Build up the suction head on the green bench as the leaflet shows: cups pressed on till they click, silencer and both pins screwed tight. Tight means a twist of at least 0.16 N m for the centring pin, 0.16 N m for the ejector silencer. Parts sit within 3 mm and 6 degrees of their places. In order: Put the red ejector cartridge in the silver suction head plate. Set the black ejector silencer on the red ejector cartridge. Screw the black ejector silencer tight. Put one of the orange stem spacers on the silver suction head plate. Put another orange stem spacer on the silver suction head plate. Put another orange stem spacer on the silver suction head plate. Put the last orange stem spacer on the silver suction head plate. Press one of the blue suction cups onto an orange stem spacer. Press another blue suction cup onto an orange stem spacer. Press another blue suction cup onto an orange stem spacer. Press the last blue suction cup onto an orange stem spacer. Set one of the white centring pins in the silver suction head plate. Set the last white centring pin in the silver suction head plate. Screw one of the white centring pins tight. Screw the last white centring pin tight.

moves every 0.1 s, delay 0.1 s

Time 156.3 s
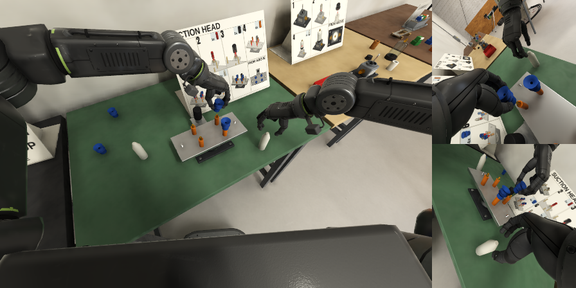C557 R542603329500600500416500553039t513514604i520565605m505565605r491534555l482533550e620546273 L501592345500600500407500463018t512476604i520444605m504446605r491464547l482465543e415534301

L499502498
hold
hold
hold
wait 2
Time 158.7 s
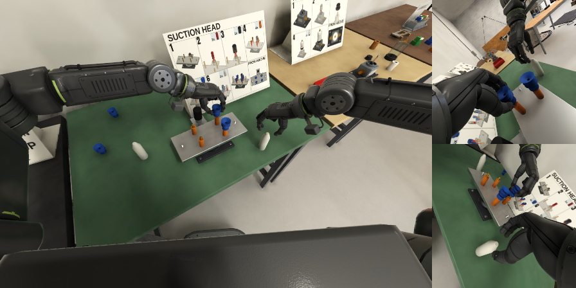C557 R542603329500600500416500553039t513514604i520565605m505565605r491534555l482533550e620546274 L500597345528596502411527463018t512476604i521444605m504446605r491464547l482465543e405549297

L500508499t502485496i498512496
L499506499
L499507498
R499500499 L499508499
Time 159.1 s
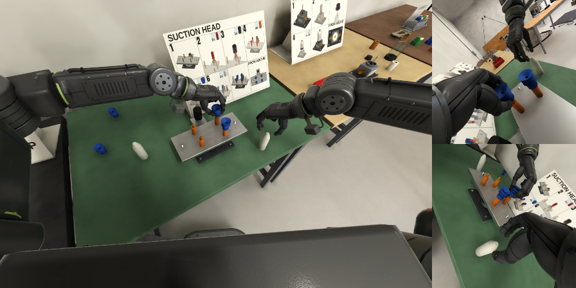C557 R542603329500600500416500553039t513514604i520565605m505565605r491534555l482533550e620546274 L500599345528596502411527463012t512472603i521446605m504449603r491464547l482465543e405549297

hold
Lt502489497i497512496m500505498
hold
hold
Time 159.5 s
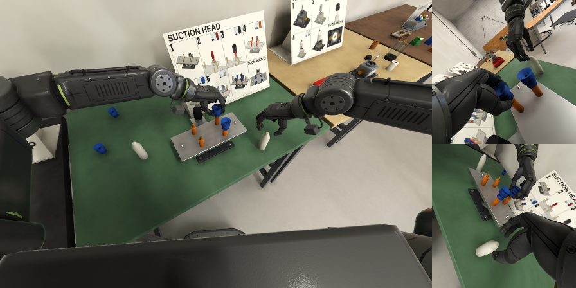C557 R542603329500600500416500554039t513514604i520565605m505565605r491534555l482533550e620546274 L500600345528596502411527463012t512472603i520445605m504449603r491464547l482465543e405550298

L499500498
L499495498
L499495498
hold
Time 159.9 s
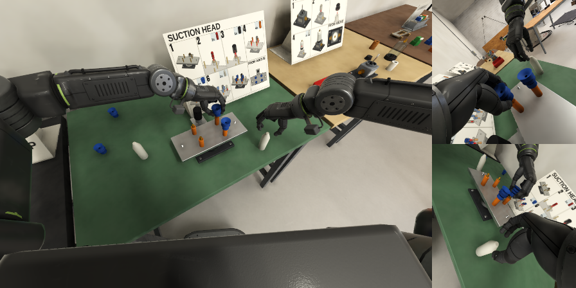C557 R542603329500600500416500553039t513514604i520565605m505565605r491534555l482533550e620546274 L500599345528596502411527463013t512472604i520445605m504449603r491464547l482465543e405550297

L500497498
Lt503486496m501503499
hold
hold
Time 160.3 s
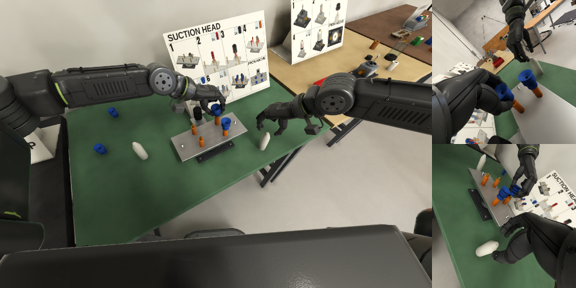C557 R542603329500600500416500553039t513514604i520565605m505565605r491534555l482533550e620546274 L500598344528596502411527463013t512473604i520446605m505450603r491464547l482465543e405549297

hold
L500499499499500502500
L500499500497500508500
L501499501495500513500
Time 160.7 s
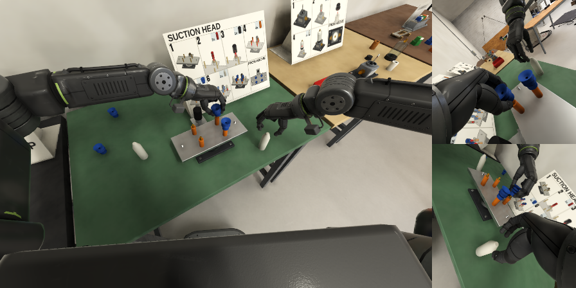C557 R542603329500600500416500553039t513514604i520565605m505565605r491534555l482533550e620546274 L500599344527596501411525463013t512473604i520446605m505450603r491464547l482465543e406548298

L502499501494500516500
L502500501495500514500
L501501500497500509500
L499503499e509495504
